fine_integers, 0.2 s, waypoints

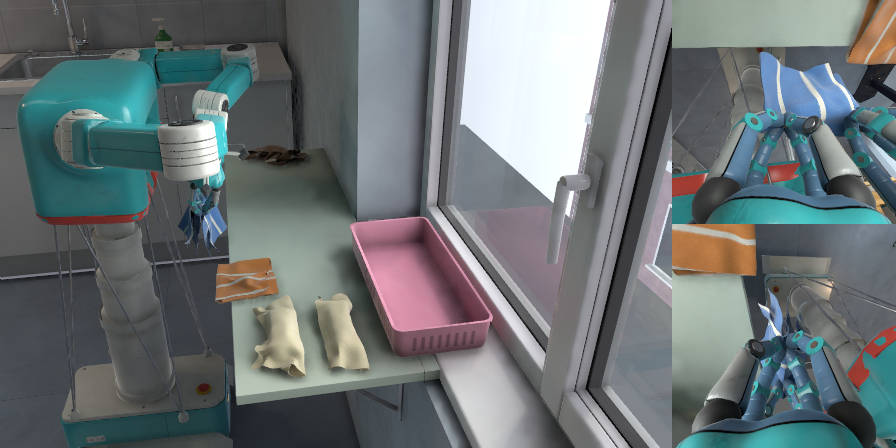R 250 -185 135, -18 13 -97, -70 67 22, 0, tips 0 -7 124, 11 0 124, 0 6 125, -4 0 122. L 248 -95 134, -17 -15 -97, 73 -68 -3, 3, tips 0 6 124, 7 0 122, 0 -10 123, -9 0 124. Base. Camera 376 -1494 768, 12 88 -47, 99 -15 -1
25021,-18513,13492,11867,-27648,-2935,0,0,-659,12433,1070,0,12422,0,637,12496,-375,0,12224,24847,-9542,13371,28022,12227,-3368,262,0,637,12450,738,0,12197,0,-965,12292,-907,0,12394,0,0,0

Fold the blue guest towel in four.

24937,-18572,13493,11822,-27628,-2897,0,0,1850,10657,-2290,0,9789,0,-2680,9614,2601,0,9760,24840,-9399,13385,28063,12195,-3389,0,0,-1963,10568,-2179,0,9838,0,2017,9925,2312,0,9795,-19,0,0
